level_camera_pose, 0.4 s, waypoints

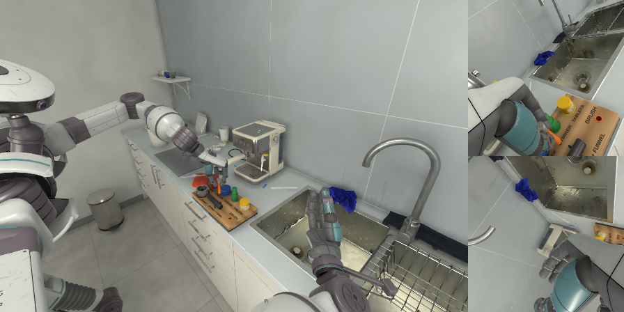R 219 371 465, 10 -70 70, 3 71 71, 36, tips 21 30 153, 34 86 155, 9 86 155. L -98 538 804, 1 100 1, -98 1 -18, 0, tips 21 -45 153, 24 -72 155, 9 -56 78. Base. Camera 696, -2 45 89, 100 5 0
R555593366510430570503571571036t500500500i500500500m500500500 L476634451501600501402501482000t500500500i500500500m500500500 B500500500

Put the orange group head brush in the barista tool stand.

L486645428502600501400502492000t501491497i502510497
